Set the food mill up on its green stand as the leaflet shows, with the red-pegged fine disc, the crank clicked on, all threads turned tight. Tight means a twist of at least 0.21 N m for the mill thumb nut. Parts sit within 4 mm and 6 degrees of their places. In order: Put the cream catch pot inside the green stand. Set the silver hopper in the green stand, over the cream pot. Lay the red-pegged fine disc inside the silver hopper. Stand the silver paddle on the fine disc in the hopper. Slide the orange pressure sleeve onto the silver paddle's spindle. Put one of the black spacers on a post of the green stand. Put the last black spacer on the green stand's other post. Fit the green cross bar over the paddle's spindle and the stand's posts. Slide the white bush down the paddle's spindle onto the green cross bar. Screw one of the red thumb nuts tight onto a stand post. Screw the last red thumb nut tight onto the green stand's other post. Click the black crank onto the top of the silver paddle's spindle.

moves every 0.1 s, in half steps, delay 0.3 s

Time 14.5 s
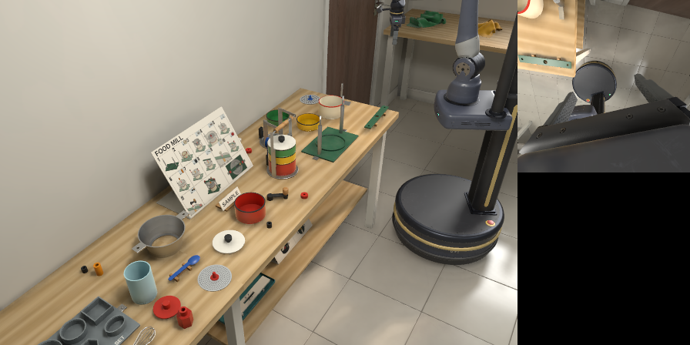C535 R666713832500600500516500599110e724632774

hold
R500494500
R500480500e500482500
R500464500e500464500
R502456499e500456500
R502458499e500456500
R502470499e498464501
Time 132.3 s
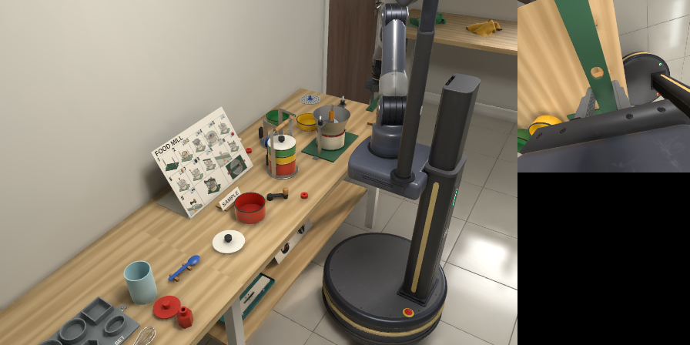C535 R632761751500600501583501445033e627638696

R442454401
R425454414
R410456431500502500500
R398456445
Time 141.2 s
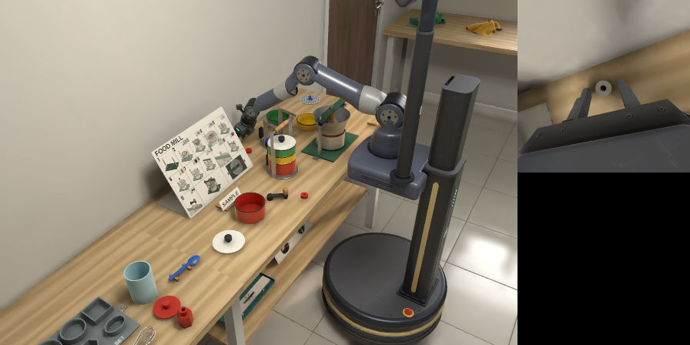C535 R463789727463588530563500577051e543682680

hold
hold
hold
R503494500
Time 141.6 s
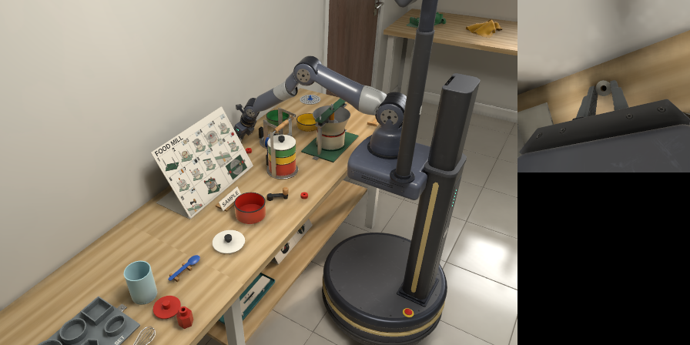C535 R463789727464588530563500577028e543682680

R501484501
R500458500
R501428499500498500500
R504402499500494500500
R511386497500492500500
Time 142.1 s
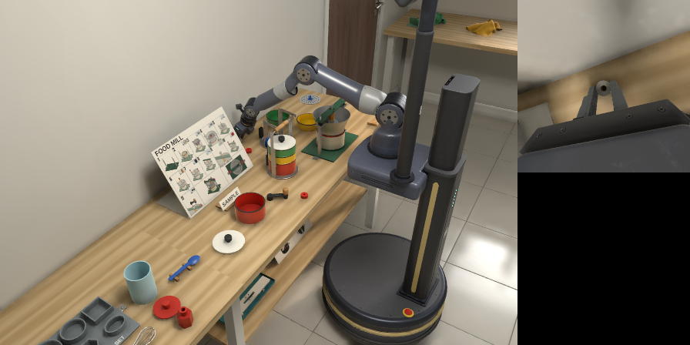C535 R463788727464588530563500577027e544682680

R531388495500490500500
R557400493500486500500
R584422490500480500500
R604444487499478499500
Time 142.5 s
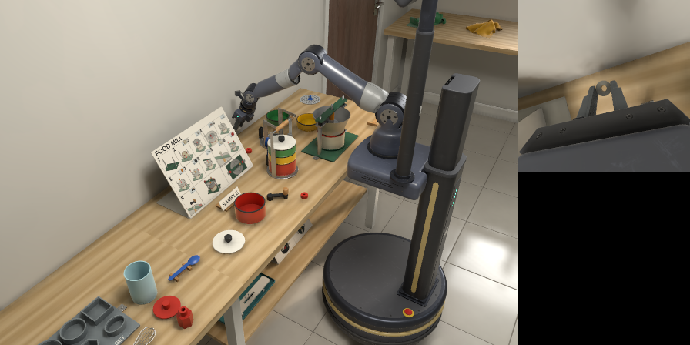C535 R464768727462588529560500580027e549668678

R615456488499476499500
R616460486500476500500
R618462485500476500500
R618462485499476499500
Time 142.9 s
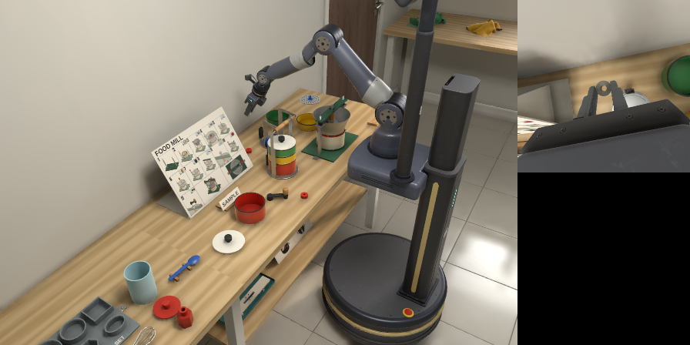C535 R480750725459588523549500587027e564648675

R619462486499476499500
R615464488500476500500
R616462486500476500500
R618462485499476499500
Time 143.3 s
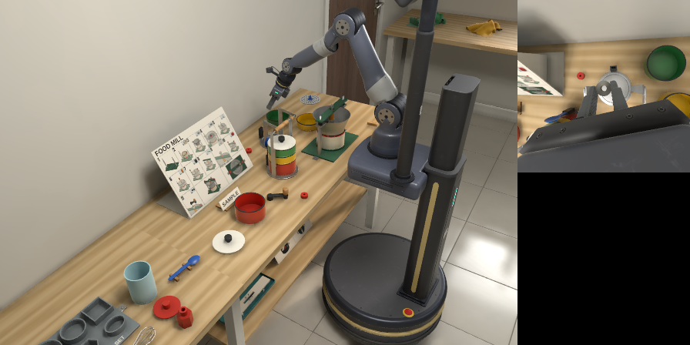C535 R505741722455588515532500595027e582634672

R615464485500476497500
R614464486501476499500
R614464486499476499500
R616462486499476499500
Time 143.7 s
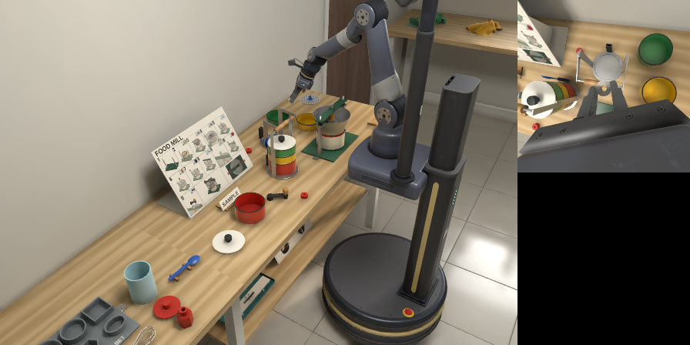C535 R531733719453588507515500599027e600625666

R616464486499476499500
R612470488499476499500
R575506492499484499500
R538538497500492497500
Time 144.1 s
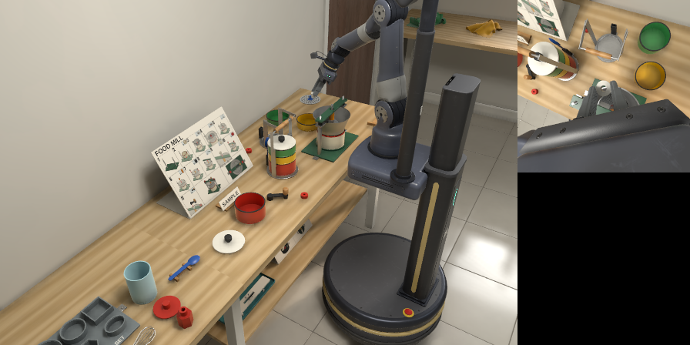C535 R552725716452588500499500600027e613620656

R514534500
R504512502
R501502501500500500500
hold
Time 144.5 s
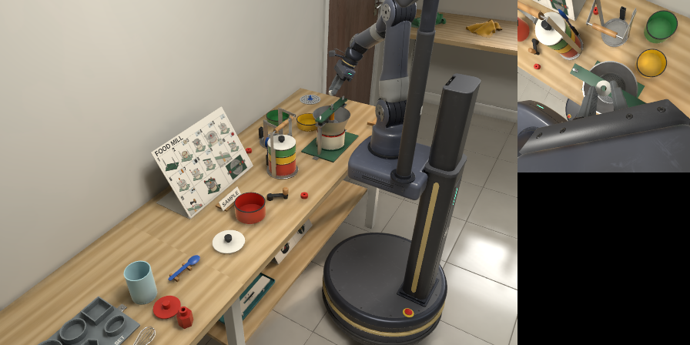C535 R572725714453588493484500599027e617620654

hold
R500498500
hold
hold
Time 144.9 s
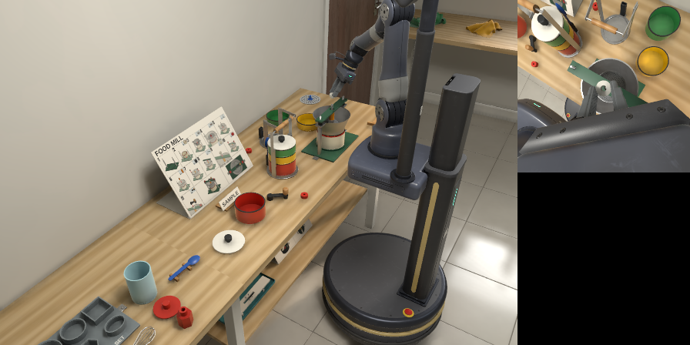C535 R573727714453588492484500599027e617620655

R497500500
hold
hold
hold
R508510500
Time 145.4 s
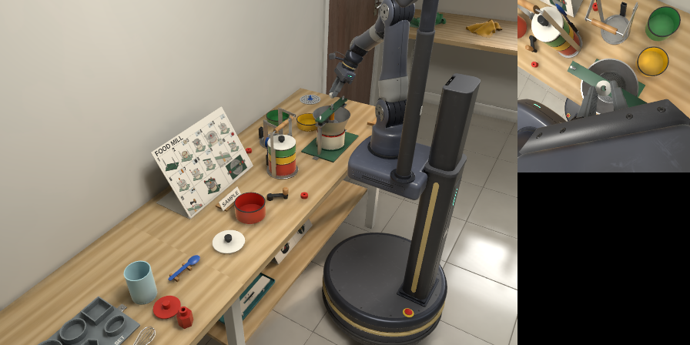C535 R572726714453588493484500599027e617620655

R514522500
R510532502
R503534500
R494528500
R486520500
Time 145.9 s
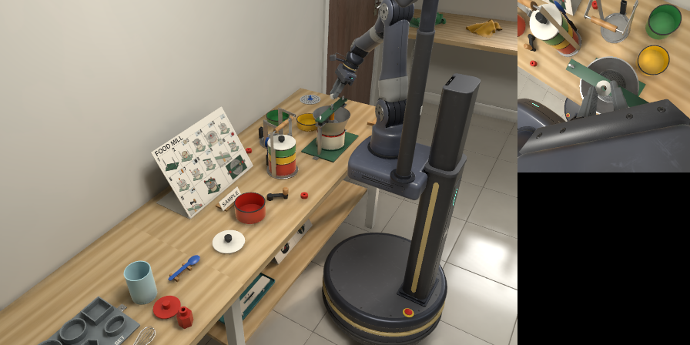C535 R574729714453588493484500599027e617620657

R492524500
R500530500
R503528500
R500520500
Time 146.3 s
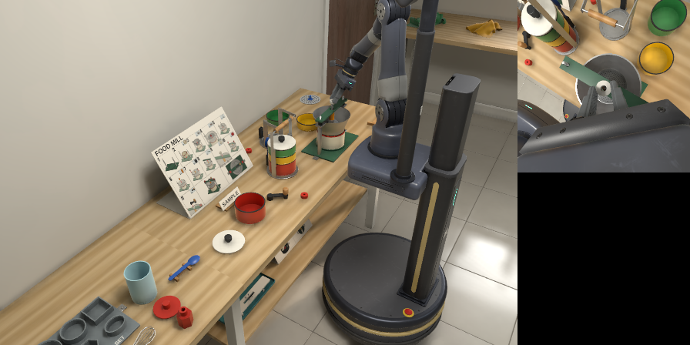C535 R573735714453588492484500599027e615621662

R500516500
R500512500500506500500
R500508500500534500500
R501504499500562500500
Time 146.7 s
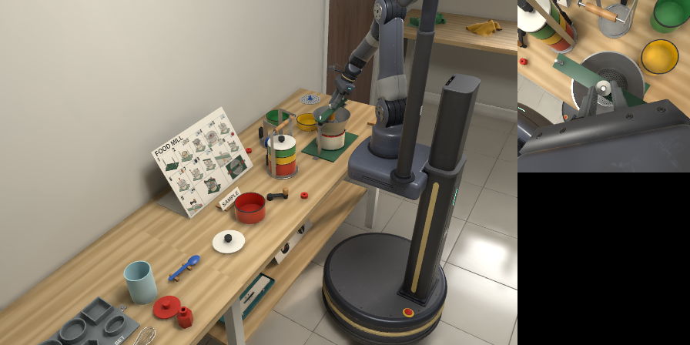C535 R573741714453588492484500599027e614623667

R501500499500572500500
R503500500500564500500
R503500500500538500500
hold
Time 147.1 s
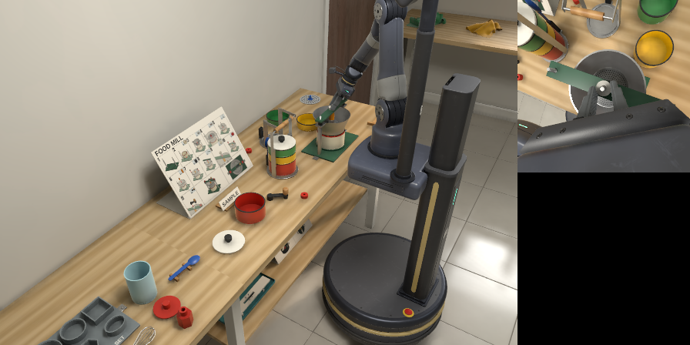C535 R573743714453588504509500600027e614622664

R500500500500502500500
hold
R500500500500500500518
hold
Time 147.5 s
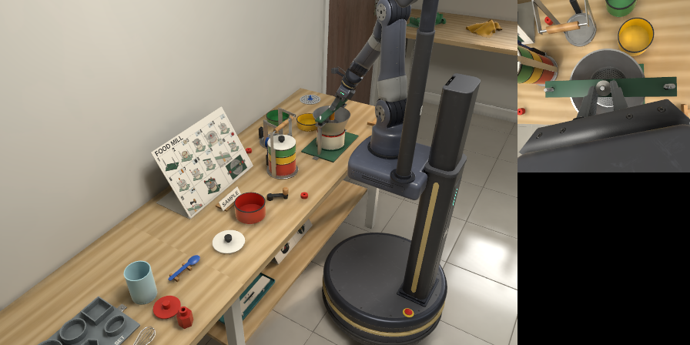C535 R573743714456588518539500592027e615621658

hold
hold
R500494500
R500462500
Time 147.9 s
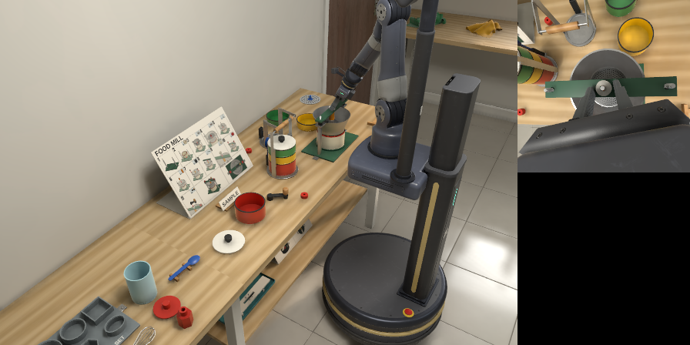C535 R573743714456588518539500592036e615621658

R490434498500496500510
R451454492499474493500
R408490488496452487500
R386510487496444484500
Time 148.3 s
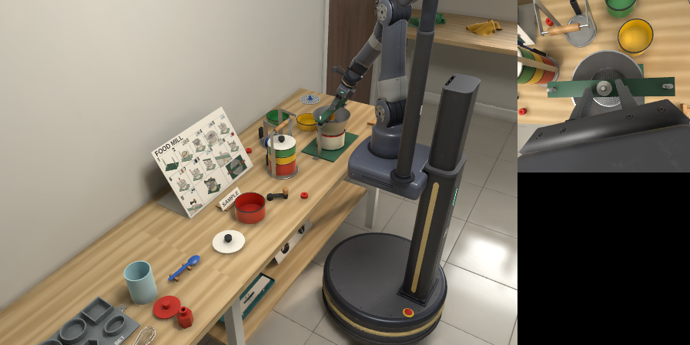C535 R573741714456588518539500592045e616620655

R383516484499442484500
R382518483500440486500
R386518484500440486500
R384518486503440486500
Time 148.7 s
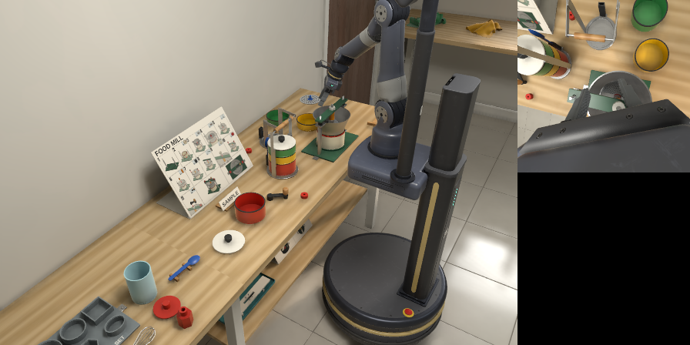C535 R556734712461592505511500599055e611621657

R386518487506442486500
R383518487507440487500
R384516488507440487500
R386516490510442488500
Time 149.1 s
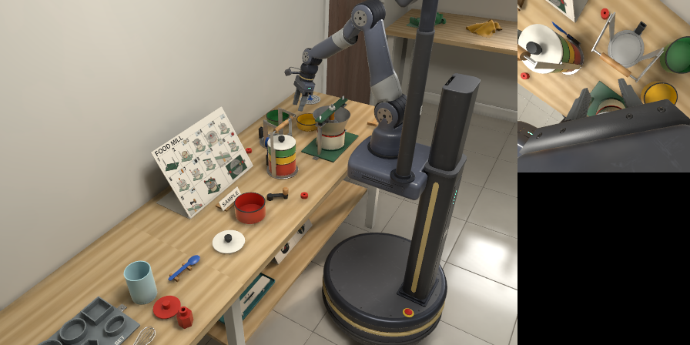C535 R530739708474596490466500594055e593628668

R384518491513442490500
R388522493513442493500
R393530494513444496500
R410558495513450496500
